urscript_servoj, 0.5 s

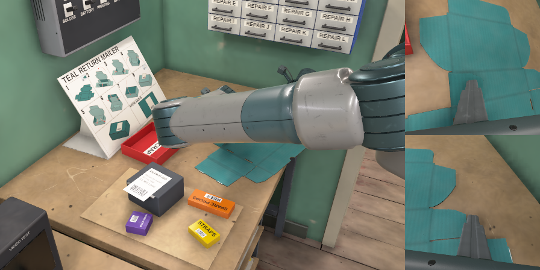R joints 22 27 -25 89 13 -61 30, 740 -331 17, 67 -6 -74, -8 -100 1, 0. L joints 65 15 -96 78 46 -44 94, 710 -65 29, 43 -37 -83, 13 -88 46, 0. Torso joints 840. Base. Camera -111 738 794, 63 -54 -56, -65 -76 2
servoj([0.3909, 0.4698, -0.4333, 1.5460, 0.2250, -1.0690, 0.5187]) # right
rq_move(255) # right
servoj([1.1297, 0.2548, -1.6805, 1.3662, 0.7942, -0.7749, 1.6383]) # left
rq_move(255) # left
set_torso([0.840])
set_base([0.000, 0.000, 0.0000])

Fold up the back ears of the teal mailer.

servoj([0.4155, 0.4646, -0.4307, 1.6327, 0.2392, -1.1745, 0.5295]) # right
servoj([1.1117, 0.2487, -1.6748, 1.3419, 0.7914, -0.7457, 1.6293]) # left
rq_move(254) # left
set_base([0.000, 0.000, 0.0003])
